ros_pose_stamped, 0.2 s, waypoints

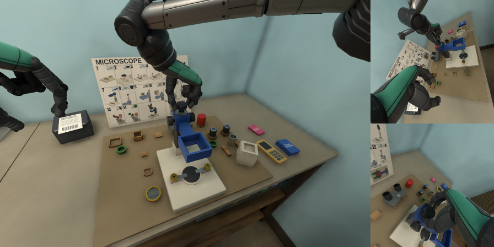R 534 -112 234, 0 0 -100, 25 -97 0, 33, tips 14 23 125, 24 72 125, 6 71 125, -10 42 56, -22 42 51. L 430 163 297, 0 1 -100, -66 75 0, 39, tips 15 -20 124, 24 -73 126, 6 -74 126, -10 -40 66, -22 -39 59. Base. Head -14 26. Camera 183 -23 440, 76 -22 -61, -24 -97 5
right_pose: {position: {x: 0.5344, y: -0.1118, z: 0.2338}, orientation: {x: 0.992, y: 0.125, z: -0.001, w: 0.001}}
right_gripper: {position: 0.0328}
right_thumb: {thumb_x: 0.0140, thumb_y: 0.0233, thumb_z: 0.1245}
right_index: {index_x: 0.0236, index_y: 0.0715, index_z: 0.1252}
right_middle: {middle_x: 0.0059, middle_y: 0.0707, middle_z: 0.1251}
right_ring: {ring_x: -0.0099, ring_y: 0.0416, ring_z: 0.0562}
right_little: {little_x: -0.0220, little_y: 0.0421, little_z: 0.0507}
left_pose: {position: {x: 0.4301, y: 0.1632, z: 0.2968}, orientation: {x: -0.353, y: 0.936, z: 0.003, w: 0.003}}
left_gripper: {position: 0.0386}
left_thumb: {thumb_x: 0.0155, thumb_y: -0.0197, thumb_z: 0.1244}
left_index: {index_x: 0.0236, index_y: -0.0729, index_z: 0.1256}
left_middle: {middle_x: 0.0060, middle_y: -0.0736, middle_z: 0.1258}
left_ring: {ring_x: -0.0096, ring_y: -0.0400, ring_z: 0.0660}
left_little: {little_x: -0.0216, little_y: -0.0391, little_z: 0.0594}
base: {forward: 0.0000, left: 0.0000, turn_left: 0.000}
head: {pan: -0.250, tilt: 0.452}

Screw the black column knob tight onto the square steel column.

right_pose: {position: {x: 0.5345, y: -0.1120, z: 0.2339}, orientation: {x: 0.988, y: 0.155, z: -0.002, w: 0.001}}
right_gripper: {position: 0.0322}
right_thumb: {thumb_x: 0.0147, thumb_y: 0.0239, thumb_z: 0.1245}
right_index: {index_x: 0.0236, index_y: 0.0706, index_z: 0.1252}
right_middle: {middle_x: 0.0058, middle_y: 0.0700, middle_z: 0.1251}
right_ring: {ring_x: -0.0101, ring_y: 0.0412, ring_z: 0.0560}
right_little: {little_x: -0.0213, little_y: 0.0413, little_z: 0.0514}
left_pose: {position: {x: 0.4302, y: 0.1631, z: 0.2969}, orientation: {x: -0.353, y: 0.936, z: 0.003, w: 0.003}}
left_thumb: {thumb_x: 0.0156, thumb_y: -0.0197, thumb_z: 0.1244}
left_middle: {middle_x: 0.0060, middle_y: -0.0735, middle_z: 0.1258}
left_ring: {ring_x: -0.0096, ring_y: -0.0400, ring_z: 0.0661}
left_little: {little_x: -0.0215, little_y: -0.0391, little_z: 0.0594}
base: {forward: -0.0001, left: -0.0002, turn_left: 0.000}
head: {pan: -0.249, tilt: 0.453}
